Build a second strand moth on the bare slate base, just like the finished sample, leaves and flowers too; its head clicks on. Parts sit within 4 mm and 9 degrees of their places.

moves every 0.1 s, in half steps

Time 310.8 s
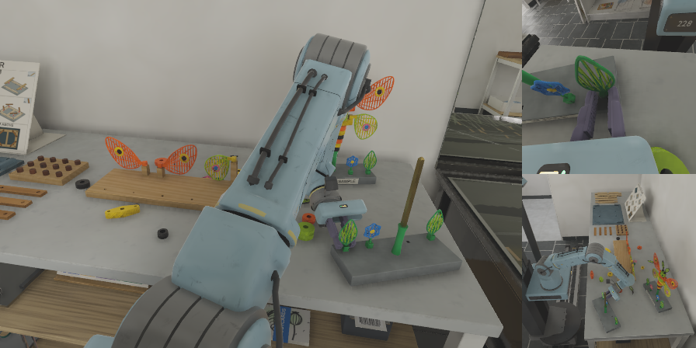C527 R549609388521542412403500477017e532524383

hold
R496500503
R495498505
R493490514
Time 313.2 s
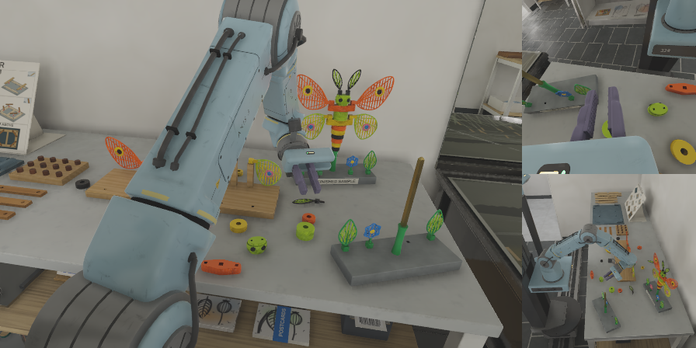C527 R526582395521542412403500477017e504509379

B500560501
B500560501
B500557500
R500500500 B500550500
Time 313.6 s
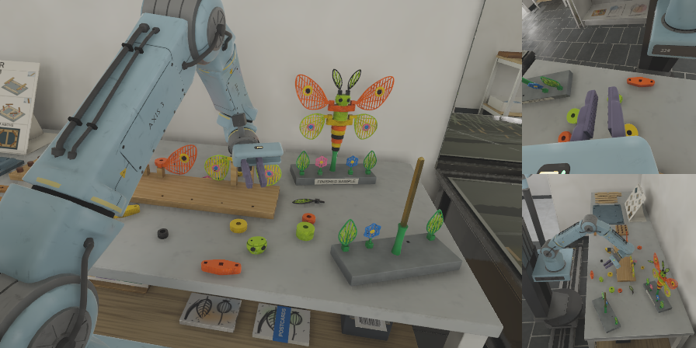C527 R500582400521542412403500477017e478509383

B500543500
B500532500
B500520500
hold
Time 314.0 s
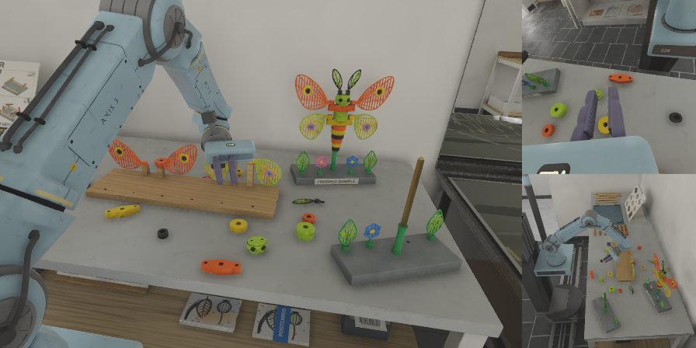C527 R488582402521542412403500477017e463509386

hold
hold
hold
hold
hold
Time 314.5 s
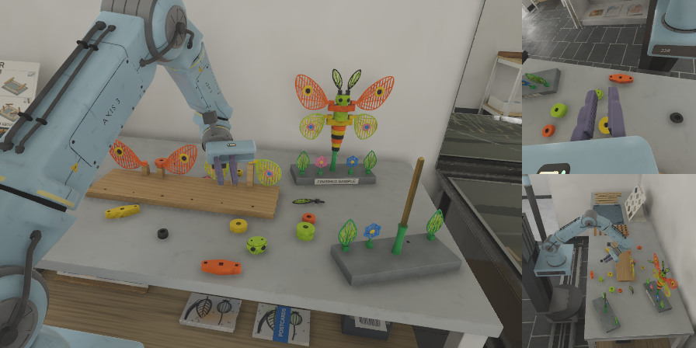C527 R488582402521542412403500477017e464509386

R497482515506500501500
R494466538513500503500
R489470574524500507500
R484486608537502509503
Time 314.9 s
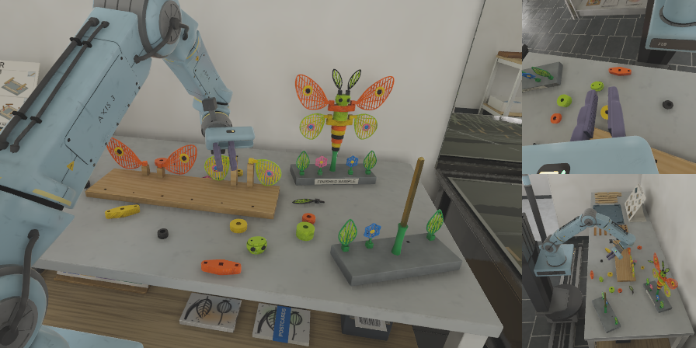C527 R487577411520552417403500477017e461509386

R481498624545502511500
R480502631551502512500
R477506635556502513500e517540523
R477510635558504513500
